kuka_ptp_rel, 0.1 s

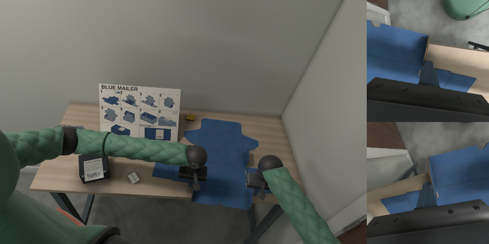R joints 24 58 -45 104 57 -81 20, 648 -441 905, 0 0 -100, -25 97 0, 0. L joints 45 12 -79 97 46 -94 93, 580 -172 904, 0 0 -100, -24 97 0, 0. Torso joints 934. Base. Camera 65 -262 1882, 64 19 -75, 35 -93 7

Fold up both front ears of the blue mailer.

R: PTP_REL {A1 -0.11, A2 -0.48, A3 -0.26, A4 0.35, A5 -0.56, A6 -0.16, A7 0.69}
L: PTP_REL {A1 -0.02, A2 -0.86, A3 -0.06, A4 -1.17, A5 -0.20, A6 0.26, A7 -0.20}
L: GRIP(0.3)
